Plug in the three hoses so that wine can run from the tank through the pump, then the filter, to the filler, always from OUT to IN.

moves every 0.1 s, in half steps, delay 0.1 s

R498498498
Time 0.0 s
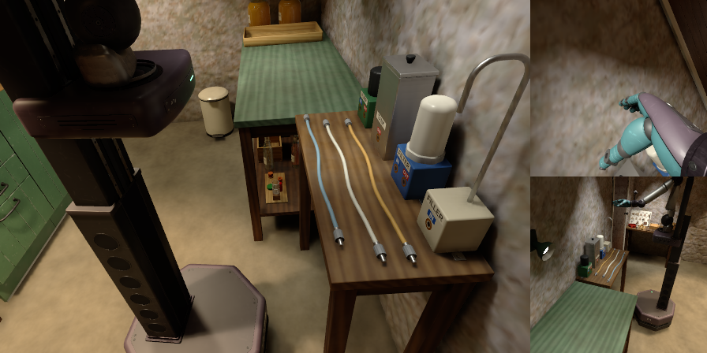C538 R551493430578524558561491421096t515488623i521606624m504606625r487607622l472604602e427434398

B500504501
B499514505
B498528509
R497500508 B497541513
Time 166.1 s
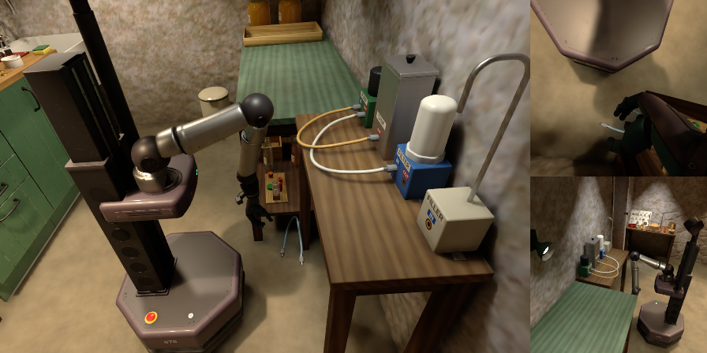C538 R484742480567569473435572523041t515519624i524574625m507575626r490540566l479539560e486604463

R498552500e500554500
R498552498e500552500
R500550498e500552500
R500550498e500552500
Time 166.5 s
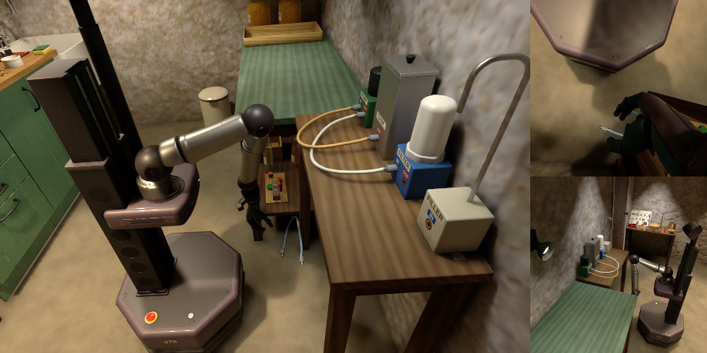C538 R484750480567569473435572523041t515519624i524574625m507575626r490540566l479539560e486613463

R500550500e500550500
R498552500e500554500
R498554500e500554500
R498554500e500556500
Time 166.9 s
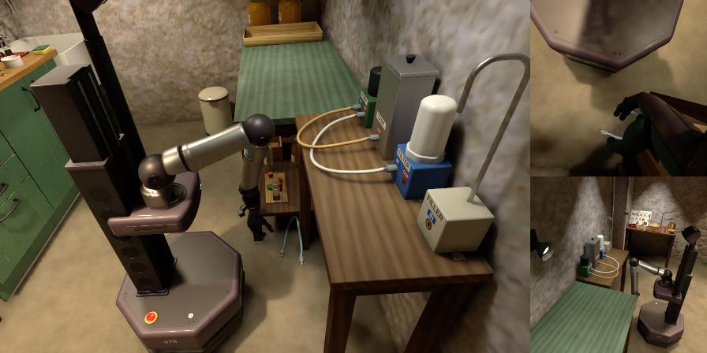C538 R484758480567569473435572523041t515519624i524574625m507575626r490540566l479539560e486621463

R500554500e500554500
R500554500e500556500
R500554500e500556500
R498554498e500556500
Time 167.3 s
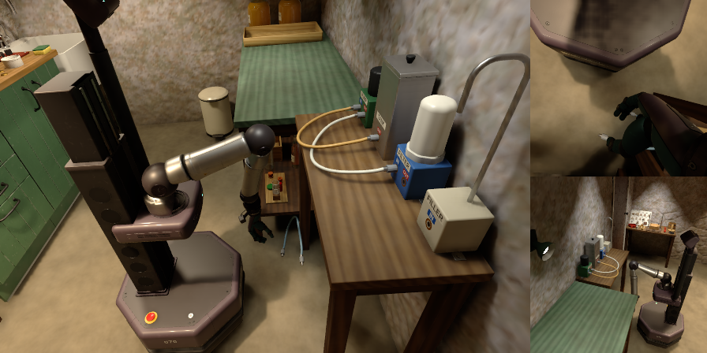C538 R484767480567569473435572523041t515519624i524574625m507575626r490540566l479539560e486630463

R498552498e500552500
R498552498e500552500
R500550500e500552500
R500550500e500552500
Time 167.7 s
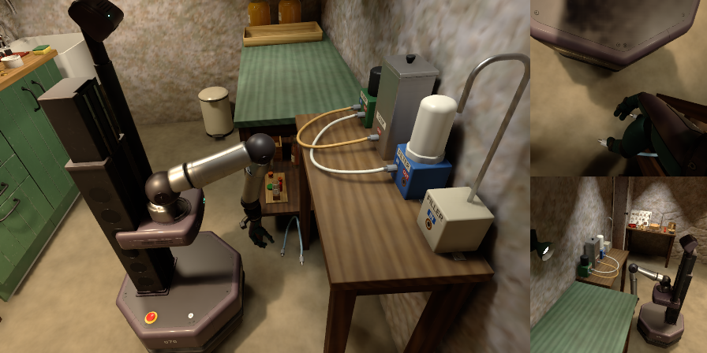C538 R484776480567569473435572523041t515519624i524574625m507575626r490540566l479539560e486638463

R500548500e498548500
R500542500e496542501
R498534500e496534501
R498524500e498526498
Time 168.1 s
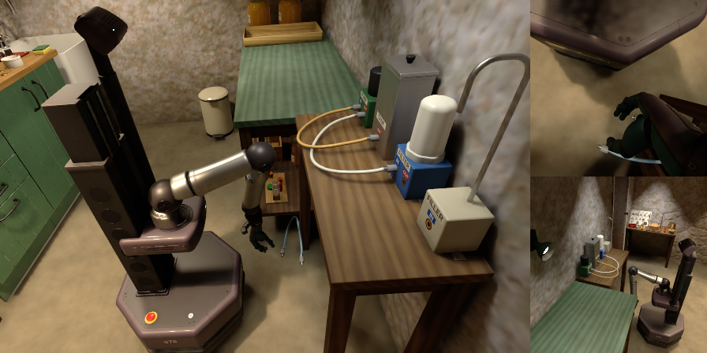C538 R484783480567569473435572523041t515519624i524574625m507575626r490540566l479539560e486645463

R500516500e500516498
Re500510500
hold
hold
